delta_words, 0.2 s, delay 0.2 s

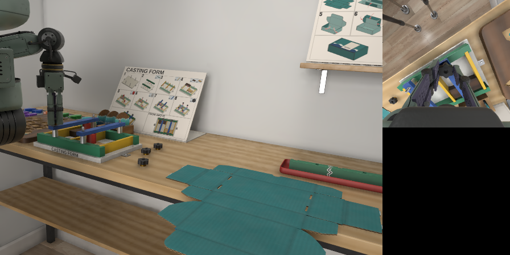R -433 216 1004, 0 100 0, -50 0 87, 31. Base. Camera 1173, 1 22 98, 100 -6 0

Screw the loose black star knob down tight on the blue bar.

R right 1 ccw 5 open 11 B500500500
